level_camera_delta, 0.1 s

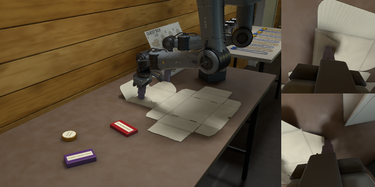R 151 579 1548, -3 100 -2, 57 4 82, 0. L 6 587 1333, -8 98 19, 56 -12 82, 0. Base. Camera 611, 0 39 92, 100 -1 0

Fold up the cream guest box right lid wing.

R492480485500499508500 L502504501501500500501 B500500500
